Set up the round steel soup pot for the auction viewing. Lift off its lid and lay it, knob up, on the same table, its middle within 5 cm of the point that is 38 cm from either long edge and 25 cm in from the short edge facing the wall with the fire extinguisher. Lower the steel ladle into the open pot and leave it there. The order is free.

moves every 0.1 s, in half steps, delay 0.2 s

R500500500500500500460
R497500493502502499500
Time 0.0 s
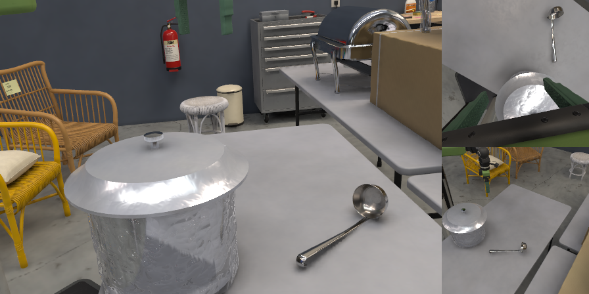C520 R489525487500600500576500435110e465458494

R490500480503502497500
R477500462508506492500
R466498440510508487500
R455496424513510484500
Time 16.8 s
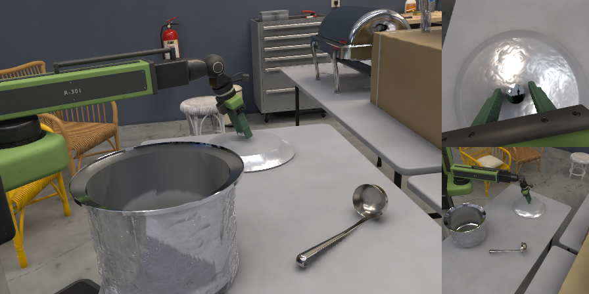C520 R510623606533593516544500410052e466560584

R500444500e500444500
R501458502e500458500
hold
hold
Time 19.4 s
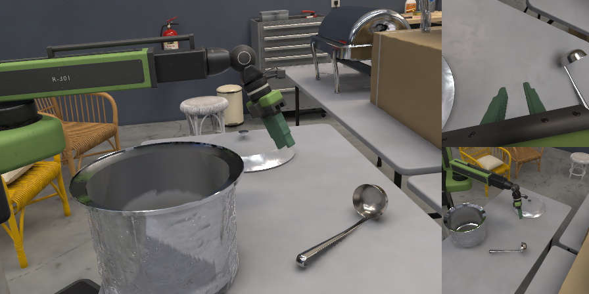C520 R537609531539590482548463420033e485548542

R519494360476500510500
R515494361477500512500
R513494360478500514500
R508494360478500516500
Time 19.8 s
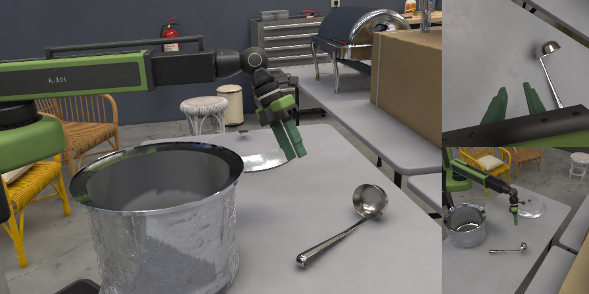C520 R540608508535589471551456426033e491548529

R506494359479500517500
R501494358481500521500
R500494361481500523500
R496494361482500525500
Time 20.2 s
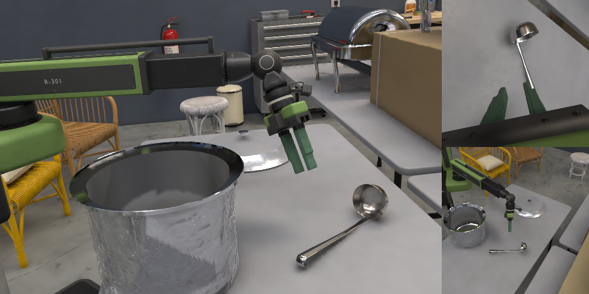C520 R541607484526588461556453431033e498548515

R493492364483500527500
R491494376485500526500
R492494393489500524500
R492494419493500518500
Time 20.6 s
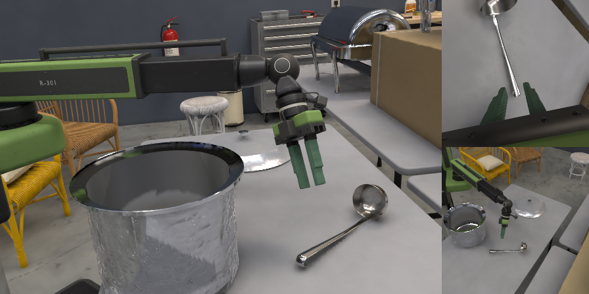C520 R540607461514587453562455436033e506548500

R492494440495500513500
R495496467497500508500
hold
hold
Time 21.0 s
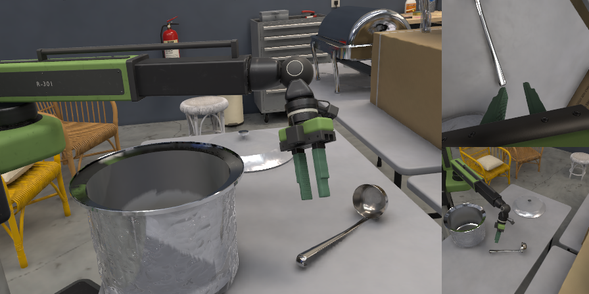C520 R539606448505586449567459438033e511548489

hold
hold
R500504500
R500516500e501518502
R500536500e500534500
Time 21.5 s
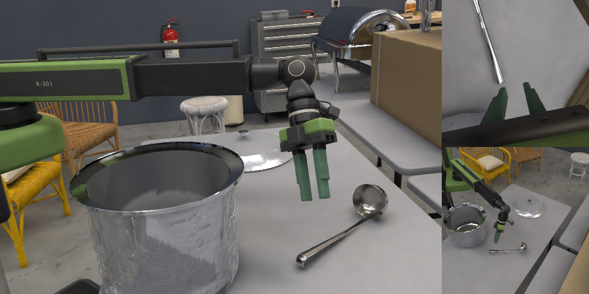C520 R539606447504586449567460438033e512548487

R500554500e501550497
R500568500e501558493
R500570500e501560493
R500570500e501558493
